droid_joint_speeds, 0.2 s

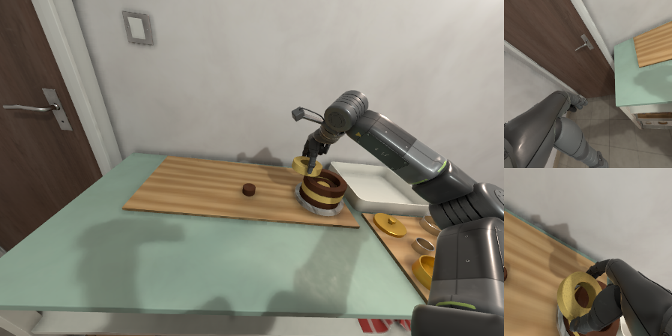R joints 133 78 -96 99 -112 93 -124, 504 -505 177, 0 0 -100, 76 -65 0, 84, tips 15 -1 125, 23 97 126, 7 97 126, -10 42 57, -22 41 52. L joints 26 125 31 100 122 -87 26, 374 351 377, 0 0 -100, -100 0 0, 96, tips 15 12 123, 21 -106 124, 4 -106 125, -13 -107 122, -28 -104 102. Torso joints 146. Base. Head -32 21. Camera 187 -50 443, 69 -50 -52, -52 -85 12

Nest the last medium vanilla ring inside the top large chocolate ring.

[-0.03, 0.40, 0.08, -0.09, -0.17, -0.02, -0.30, 0.28, 0.000, 0.000, 0.000, 0.000, 0.000, 0.000, 0.000, 0.000, 0.000, 0.000, 0.000, 0.000, 0.000, 0.000, 0.000, 0.00, 0.00, 0.00, 0.00, 0.00, 0.00, 0.00, 0.00, 0.000, 0.000, 0.000, 0.000, 0.000, 0.000, 0.000, 0.000, 0.000, 0.000, 0.000, 0.000, 0.000, 0.000, 0.000, 0.000, 0.000, 0.000, 0.00, 0.00, 0.00]
